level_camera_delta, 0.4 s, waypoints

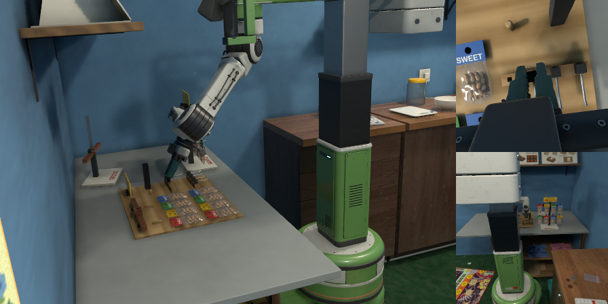R -267 587 1678, -48 86 -18, -34 1 94, 13. Base. Camera 1459, -2 29 96, 100 6 0

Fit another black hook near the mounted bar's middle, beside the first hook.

R421419594501509492495 B500500500
